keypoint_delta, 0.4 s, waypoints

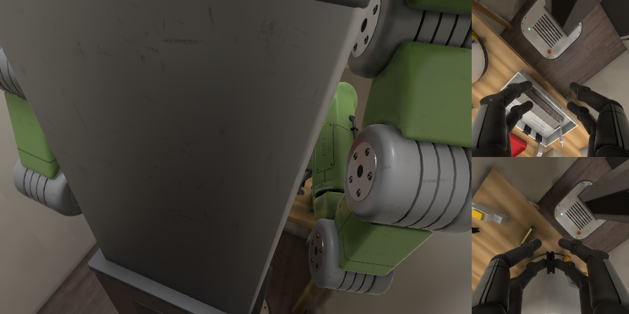R 229 536 485, 2 100 -1, -89 1 -45, 25, tips 19 -21 146, 18 20 147, -18 12 145, -18 -12 145. L -119 524 562, -1 100 0, -91 -1 -41, 58, tips 18 37 146, 18 -37 147, -18 -37 146, -18 37 147. Base. Camera 1442, 6 68 73, 100 -8 0

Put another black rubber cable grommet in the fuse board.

R491497496506500503498501498t500500500i500500500m500484492r500518491 L491500496497501499506499502t500500500i500500500m500500500r500500500 B437576499
